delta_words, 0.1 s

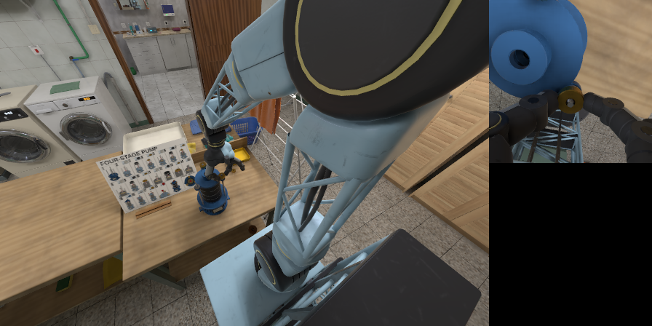R -100 564 454, 0 100 0, 75 0 66, 22, tips 0 -24 175, 30 96 176, 0 22 177, -30 96 176. Base. Camera 1631, 0 73 68, 100 0 0

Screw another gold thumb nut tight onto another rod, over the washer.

R right 0 cw 12 close 15t500511496i500500500m500482493r500500500 B500500500
